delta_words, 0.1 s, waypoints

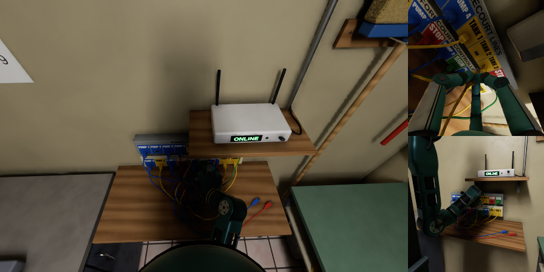R 20 606 399, 0 29 96, 87 -47 14, 5, tips 0 -15 151, 2 1 150, -13 8 151. Base. Camera 1678, 0 73 68, 100 0 0

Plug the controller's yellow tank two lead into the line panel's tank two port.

R left 17 down 6 away 28 tipnear 1 ccw 3 close 5t499520488i491494494m521481482
